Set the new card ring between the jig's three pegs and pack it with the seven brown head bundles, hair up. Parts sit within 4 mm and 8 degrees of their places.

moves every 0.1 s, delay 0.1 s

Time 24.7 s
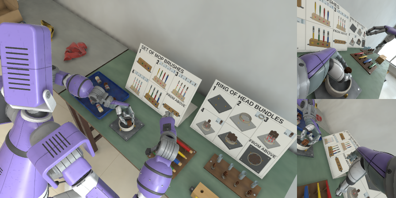C550 R528715392525588540490461592096t515488623i521606624m504606625r487607622e485718298 L478743419535552422409501459010t515469624i515432625m507456563r490458557e370710474

Lt500502500i500498500
Lt500503500i500497500
hold
Lt500505500i500499500m500501505r500501504
Li500501500m500500506r500501505
Lt500504500m500500506r500501505
L500494499m500500506r500501505
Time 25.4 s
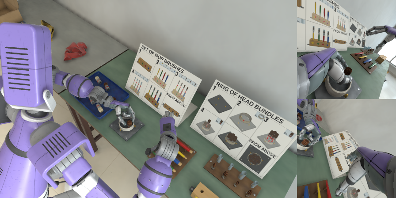C550 R528715392525588540490461592096t515488623i521606624m504606625r487607622e485718298 L478743419535552422409501459017t515475624i515430625m507456569r490459561e370710474

L500483500m500500502r500501504
L497474504502500501500m500500502
L491471509505501502500m499500502r500500502
L483473518510501504500
L475480527515502507500m500500502
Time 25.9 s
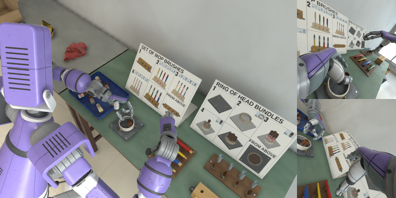C550 R528715392525588540490461592096t515488623i521606624m504606625r487607622e485718298 L476733422534556424408501460018t515476624i515430625m506457573r490460566e369705477

L467487535520503509500e474455513
L461493541523504510500m500500501
L457497545525504511500
L456500546526504511500
L456502545527504511500
